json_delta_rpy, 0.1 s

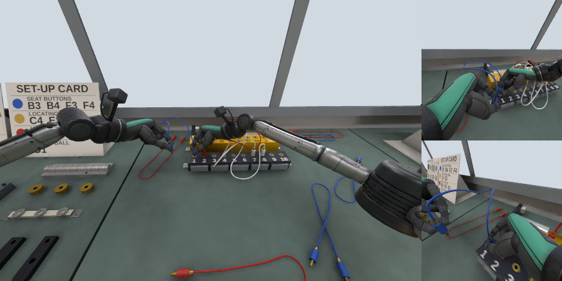R 635 33 77, -25 62 -74, 91 40 3, 2, tips 15 35 124, 16 59 125, 7 45 63, -10 43 56, -22 42 50. L 574 108 149, -1 -69 -72, -100 1 0, 4, tips 16 -31 124, 17 -56 126, 7 -45 63, -10 -43 56, -22 -42 51. Base. Camera 190 -4 431, 82 -4 -58, -4 -100 1

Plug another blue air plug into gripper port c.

{"right": {"position": {"x": 0.2, "y": 0.1, "z": -1.2}, "grip": 0.00}, "left": {"grip": 0.00}}
